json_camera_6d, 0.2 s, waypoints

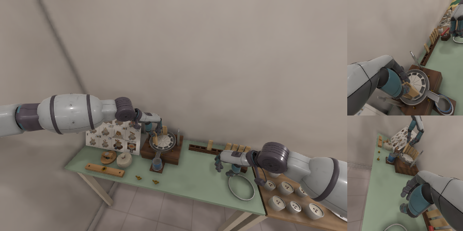R 258 280 632, 0 78 62, -71 -44 55, 20, tips 21 38 153, 34 78 155, 9 78 155. L -110 103 727, 3 77 63, -74 44 -51, 2, tips 21 -47 153, 33 -70 154, 9 -70 154. Base. Head 6 38. Camera 744, 0 -79 -62
{"right": {"position": [0.258, 0.280, 0.632], "rotation": [-0.704, 0.442, -0.556, -0.710, -0.440, 0.550], "gripper": 0.020, "thumb": [0.021, 0.038, 0.153], "index": [0.034, 0.078, 0.155], "middle": [0.009, 0.078, 0.155]}, "left": {"position": [-0.110, 0.103, 0.727], "rotation": [0.671, 0.457, -0.584, -0.741, 0.442, -0.506], "gripper": 0.002, "thumb": [0.021, -0.047, 0.153], "index": [0.033, -0.070, 0.154], "middle": [0.009, -0.070, 0.154]}, "base": [0.000, 0.000, 0.000], "head": [0.106, 0.667]}

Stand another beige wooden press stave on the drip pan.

{"right": {"position": [0.257, 0.280, 0.632], "rotation": [-0.704, 0.442, -0.556, -0.710, -0.440, 0.550], "gripper": 0.019, "thumb": [0.021, 0.038, 0.153], "index": [0.034, 0.078, 0.155], "middle": [0.009, 0.078, 0.154]}, "left": {"position": [-0.110, 0.109, 0.732], "rotation": [0.672, 0.458, -0.582, -0.740, 0.444, -0.505], "gripper": 0.000, "thumb": [0.023, -0.066, 0.146], "index": [0.032, -0.060, 0.151], "middle": [0.008, -0.060, 0.149]}, "base": [0.000, 0.000, 0.000], "head": [0.106, 0.668]}
